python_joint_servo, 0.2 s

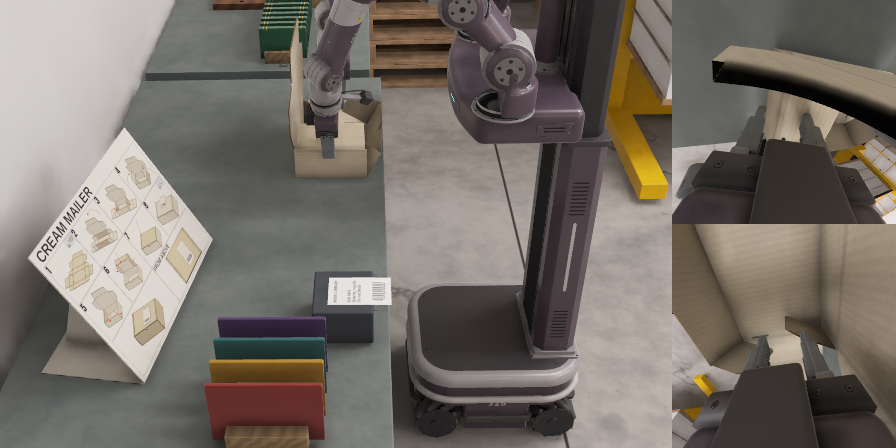R joints -9 26 31 97 -1 24 -79, 426 -131 81, 2 0 -100, 100 -1 2, 45. L joints -4 38 9 111 44 28 -37, 426 91 93, -1 -32 -95, -1 -95 32, 50. Torso joints 712. Base. Camera 356 1808 1103, 3 -81 -58, -100 -1 -3
right.servo_j([-0.164, 0.457, 0.548, 1.698, -0.013, 0.421, -1.386])
right.gripper.move(0.045)
left.servo_j([-0.064, 0.668, 0.165, 1.929, 0.760, 0.491, -0.646])
left.gripper.move(0.050)
torso.move(0.712)
base.move(0.000, 0.000, 0.000)

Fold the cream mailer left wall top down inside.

right.servo_j([-0.163, 0.455, 0.545, 1.696, -0.010, 0.425, -1.390])
right.gripper.move(0.044)
left.servo_j([-0.058, 0.666, 0.169, 1.923, 0.766, 0.499, -0.656])
left.gripper.move(0.055)
torso.move(0.710)
